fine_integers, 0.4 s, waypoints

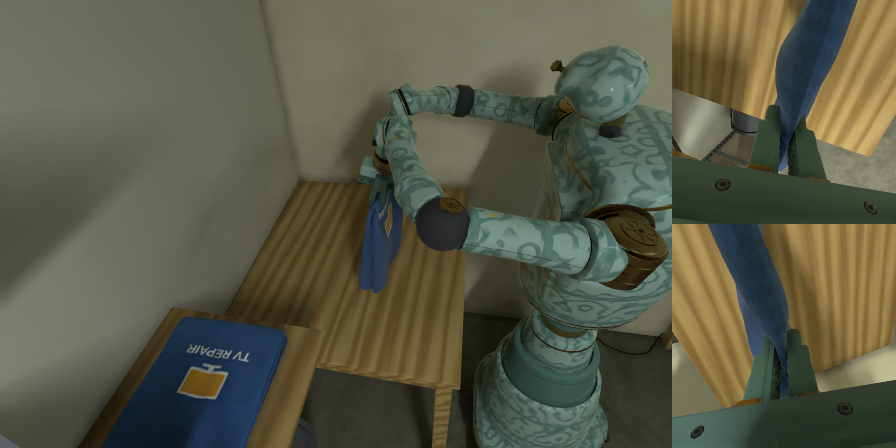R 522 -147 382, 25 -8 -96, 97 -1 25, 8. L 524 31 383, 26 0 -96, -96 0 -26, 9. Base. Camera 331 849 1042, 27 -72 -64, -96 -25 -12
52249,-14693,38248,20715,20314,1879,783,52422,3064,38345,-20806,20750,-2742,873,0,0,0

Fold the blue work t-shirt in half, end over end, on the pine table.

50596,-13241,38293,21696,19572,1485,725,52169,4542,38426,-20098,21801,-2527,735,14,10,0
